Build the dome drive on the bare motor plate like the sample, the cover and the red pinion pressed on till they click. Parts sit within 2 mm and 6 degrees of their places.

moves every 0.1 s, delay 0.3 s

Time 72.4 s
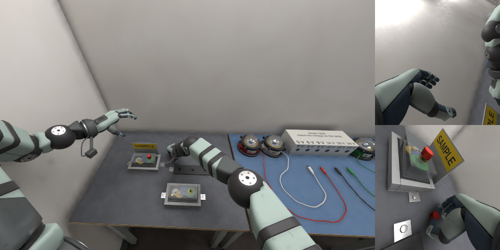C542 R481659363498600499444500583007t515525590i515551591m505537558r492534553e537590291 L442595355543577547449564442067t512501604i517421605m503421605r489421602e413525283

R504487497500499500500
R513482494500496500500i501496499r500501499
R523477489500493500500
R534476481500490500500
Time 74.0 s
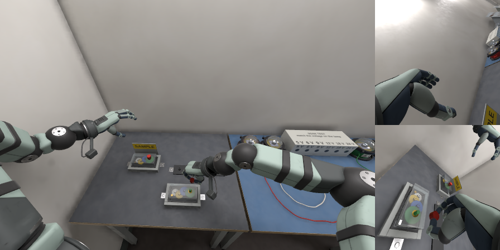C542 R504639319498600500412499547007t514525590i515551592m505537556r492535550e589578284 L442595355543577547449564442067t512501604i517421605m503421605r489421602e412525283

hold
hold
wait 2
R500500499
hold
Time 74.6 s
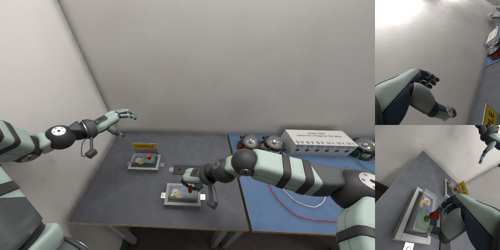C542 R503640316498600499410499544007t514525590i515551592m505537556r492535550e589578284 L442595355543577547449564442067t512501604i517421605m503421605r489421602e412525283

Rt501502499i500496498
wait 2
R501501499
R501503499
R501505499
R501506499
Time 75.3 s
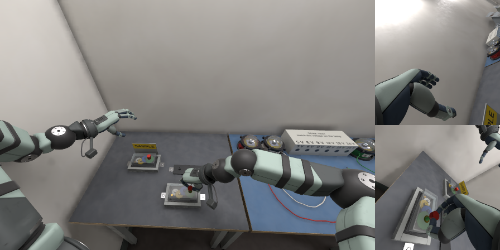C542 R503640316498600499410499544007t515525591i515551592m505537556r492535550e589578284 L442595355543577547449564442067t512501604i517421605m503421605r489421602e412525283

R500506499
R500506499
R500504499
hold
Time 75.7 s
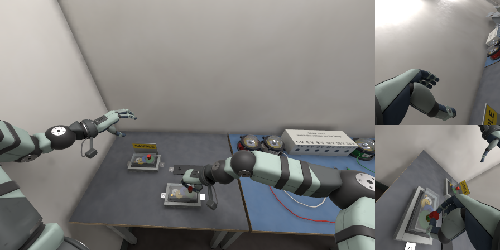C542 R503643316499600499410499544007t515525591i515551592m505537556r492535550e589579284 L442595355543577547449564442067t512501604i517421605m503421605r489421602e412525283

hold
R500503499t501508497i502492496
R500504499t501516493i503485491
R500506499t503522488i505480486m500501499r500501499
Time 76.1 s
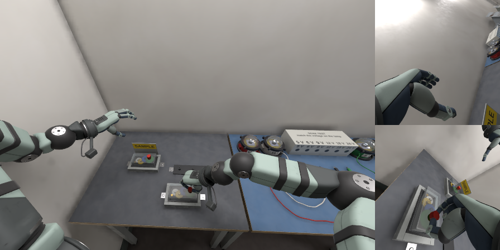C542 R503644316498600499410499544006t515525590i515551591m505537556r492535550e589580285 L442595355543577547449564442067t512501604i517421605m503421605r489421602e412525283

R500507498500500500500t502522488m500501498r500501498
R500508498t502523487i504480486
R501509498m500500498
R500510498r500501499
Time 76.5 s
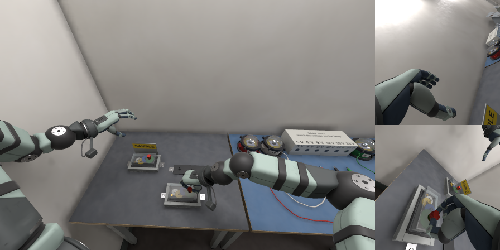C542 R502644317498600499410498544006t515525590i515550591m505537556r492535549e588581285 L442595355543577547449564443067t512501604i517421605m503421605r489421602e412525284

hold
hold
hold
hold
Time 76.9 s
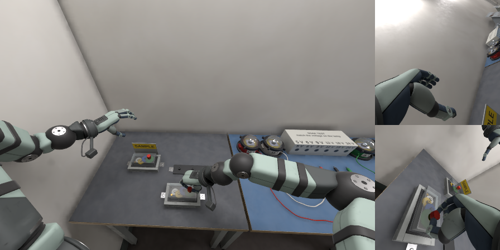C542 R502645317498600499410498544006t515525590i515551591m505537553r492536547e588581285 L442595355543577547449564443067t512501604i517421605m503421605r489421602e412525284

R500504498
R500499498
R500497498
R500497498
R500497498
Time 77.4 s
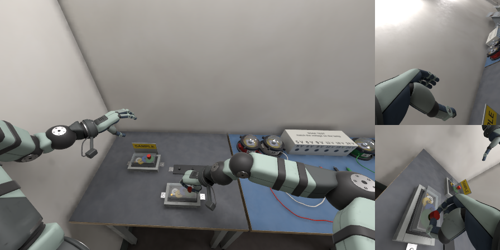C542 R502644316498600499410499544006t515525590i515550591m505537553r492537547e588580285 L442595355543577547449564442067t512501604i517421605m503421605r489421602e412525284

hold
hold
hold
R501501499
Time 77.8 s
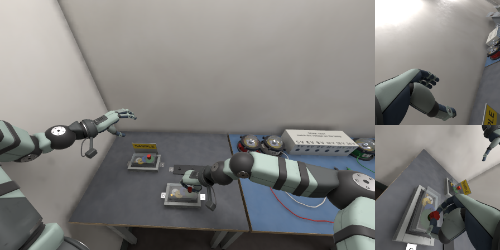C542 R502644316498600499410499544006t514525591i515550592m505537553r492537547e588580285 L442595355543577547449564442067t512501604i517421605m503421605r489421602e412525283

R501502499t503518490i504483490
R501502498t501507497i501494497
Rt500499500i501500500
Ri500501500
Rt500498500i500501500
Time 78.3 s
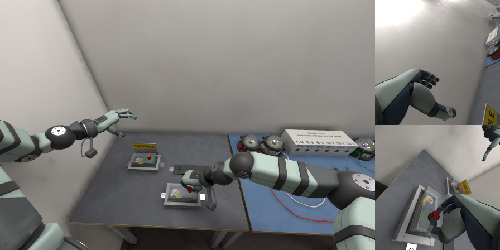C542 R502644316498600499410499544006t514525591i515550592m505537553r492537547e589580284 L442595355543577547449564442067t512501604i517421605m503421605r489421602e412525283

Ri500501500
Rt500496500i500503500
Rt499493500i499508500m500499503r500499502
Rt500495500m500500505r500498505
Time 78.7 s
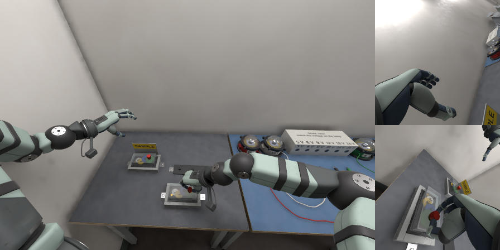C542 R502644316498600499410499544008t514524591i515552592m505537553r492537547e589580284 L442595355543577547449564442067t512501604i517421605m503421605r489421602e412525283

Rt500499500i499504500m500500505r500498505
Rm500500505r500498505
Rm500500504r500499504
Rm500500503
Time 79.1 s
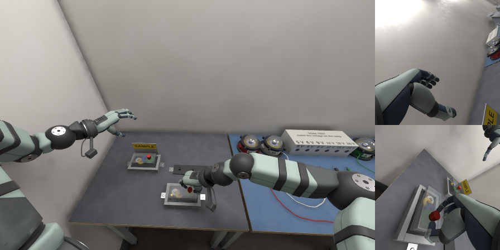C542 R503644316498600499410499544018t514518591i514559592m506537557r492535550e589580284 L442595355543577547449564442067t512501604i517421605m503421605r489421602e412525283

Rm500500502
hold
R500498499
R501491499501501500500
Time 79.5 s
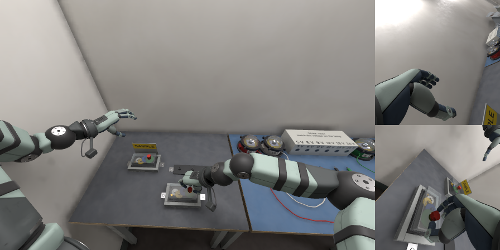C542 R503644316498600499410499544016t514519591i514559592m505537562r492534555e589580284 L442595355543577547449564442067t512501604i517421605m503421605r489421602e412525283

R502483499502501501500
R505475501505503505500e513495492
R508470503508506508500e520498487
R513467506510508510500e526501482
R517465509511508512500e528501479
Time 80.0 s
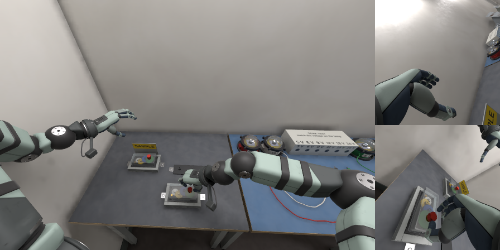C542 R503639316497600501411497545016t514519591i514559592m505537562r492534555e591577283 L442595355543577547449564442067t512501604i517421605m503421605r489421602e413525283

R520466511511508513500
R521467512511508513500
R522467512510508514500
R523468513510508514500
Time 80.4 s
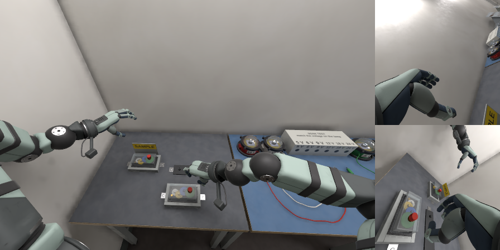C542 R508625320482597517419476553016t514519591i514559592m505537562r492534555e603578274 L442595355543577547449564442067t512501604i517421605m503421605r489421602e412525283

R523468514510508514500
R522470514509508514500e516513477
R520474512507506513500
R516480509506505510500
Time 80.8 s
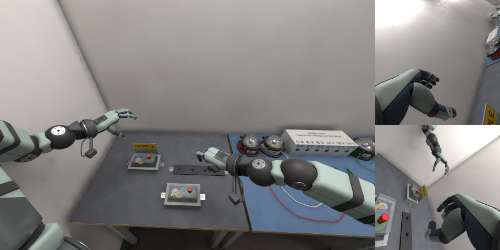C542 R517611327467588534433452557016t514519591i514559592m505537562r492534555e613580262 L442595355543577547449564442067t512501604i517421605m503421605r489421602e412525283

R509489505504503506500
hold
R500499499
hold
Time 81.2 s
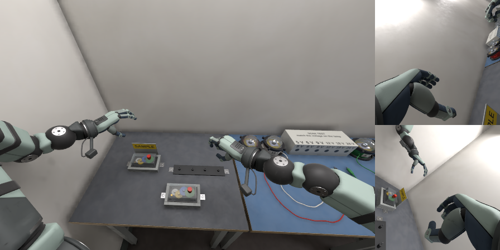C542 R524601332456577546447436556016t514519591i514559592m505537562r492534555e617584256 L442596355543577547449564442067t512501604i517421605m503421605r489421602e412525284

hold
hold
hold
hold
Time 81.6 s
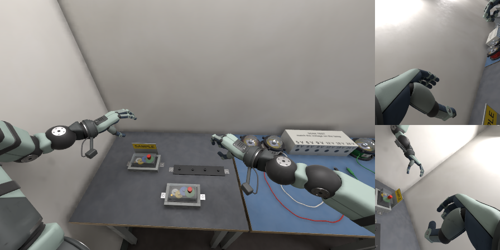C542 R524601333456577547448436556016t514519591i514559592m505537562r492534555e617584256 L442596355543577547449564442067t512501604i517421605m503421605r489421602e412525284

hold
hold
hold
hold
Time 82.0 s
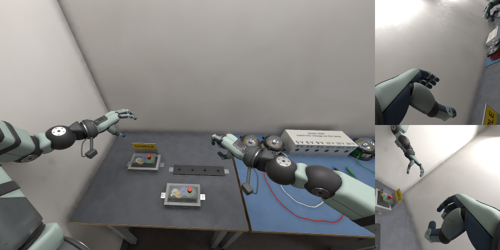C542 R524601332456577547448436556016t514519591i514559592m505537562r492534555e617584256 L442596355543577547449564442067t512501604i517421605m503421605r489421602e412525284

hold
hold
hold
hold
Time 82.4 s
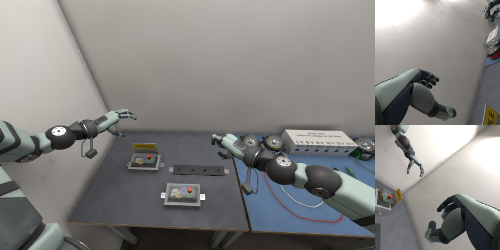C542 R524601332456577547448436556016t514519591i514559592m505537562r492534555e617584256 L442596355543577547449564442067t512501604i517421605m503421605r489421602e412525284

done
